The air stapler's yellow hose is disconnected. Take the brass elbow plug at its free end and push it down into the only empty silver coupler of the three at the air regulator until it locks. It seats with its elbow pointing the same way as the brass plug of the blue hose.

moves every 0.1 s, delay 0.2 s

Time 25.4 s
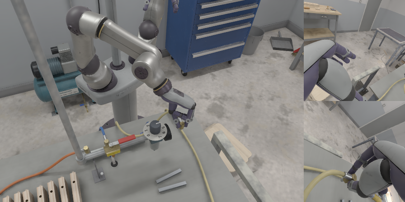C548 R526672383507592462600492497000t514539636i524564638m505532580r489528571 L509621492504565424400499493106t517512636i528385637m505384638r482384634

R459501519502496500500
R457501514501496501500
R456500511501497501500
R456499505500499500500
R455498500499499499500
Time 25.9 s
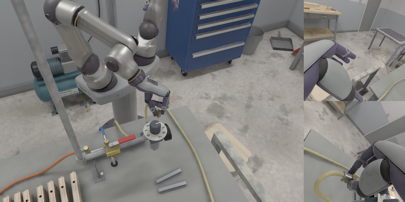C548 R504673396510593464599492506000t515539636i524564638m505532580r489528571 L509621492504565424400499493106t517512636i528385637m505384638r482384634

R459499489498500500500
R465502478497502500500
R475510470498502501500
R485517468498502501500
R494521474498502501500
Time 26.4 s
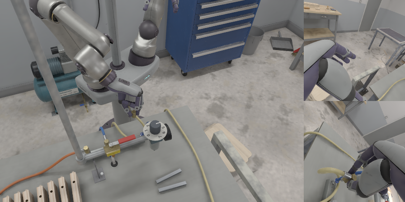C548 R482673392512591461599490507000t516539636i524564638m505532580r489528571 L509621492505565424400499493106t517512636i528385637m506384638r482384634

R498519482498502501500
R500512489
R500505496
hold
hold
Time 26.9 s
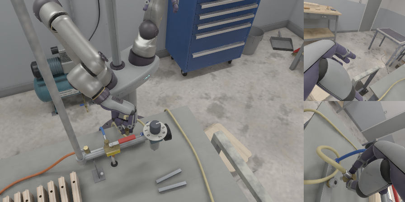C548 R478682380510590458600491504000t517538636i524564638m505532579r489528571 L509621492505565424400499493106t517512636i528385637m505384638r482384634

hold
hold
hold
hold
hold
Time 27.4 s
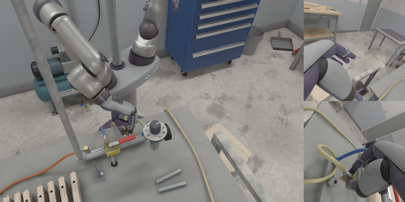C548 R478682379510590458600491504000t518538636i524564638m505532579r489528571 L509621492505565424400499493106t517512636i528385637m505384638r482384634

hold
hold
hold
hold
hold
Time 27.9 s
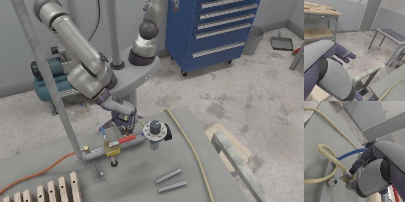C548 R478682379510590458600491504000t518538636i524564638m505532579r489528571 L509621492505565424400499493106t517512636i528385637m506384638r482384634

hold
hold
Rt502523491
hold
hold
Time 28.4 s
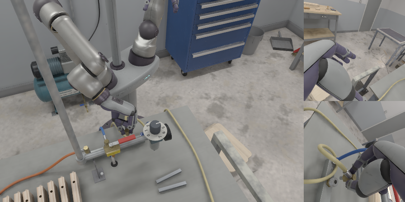C548 R478682379510590458600491504000t518538636i524564638m506532579r489528571 L509621492505565424400499493106t517512636i528385637m505384638r482384634

hold
hold
hold
hold
hold
